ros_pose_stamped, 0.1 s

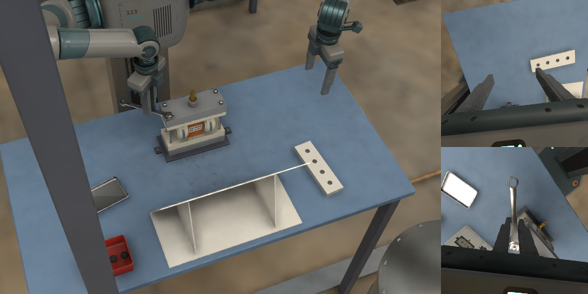R 434 -109 1079, 2 -2 -100, -63 77 -3, 17. L 539 396 1120, 0 0 -100, 100 -3 0, 98. Base. Camera 1532 -393 2420, -53 26 -81, 39 92 3
right_pose: {position: {x: 0.4342, y: -0.1092, z: 1.0790}, orientation: {x: -0.336, y: 0.942, z: -0.013, w: 0.008}}
right_gripper: {position: 0.0170}
left_pose: {position: {x: 0.5391, y: 0.3960, z: 1.1196}, orientation: {x: -0.719, y: -0.695, z: 0.001, w: 0.001}}
left_gripper: {position: 0.0978}
base: {forward: 0.0000, left: 0.0000, turn_left: 0.000}

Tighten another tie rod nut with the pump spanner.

right_pose: {position: {x: 0.4217, y: -0.0959, z: 1.0801}, orientation: {x: -0.260, y: 0.966, z: -0.002, w: -0.002}}
right_gripper: {position: 0.0000}
left_pose: {position: {x: 0.5379, y: 0.3972, z: 1.1199}, orientation: {x: -0.719, y: -0.695, z: 0.002, w: 0.000}}
base: {forward: -0.0001, left: 0.0001, turn_left: 0.000}
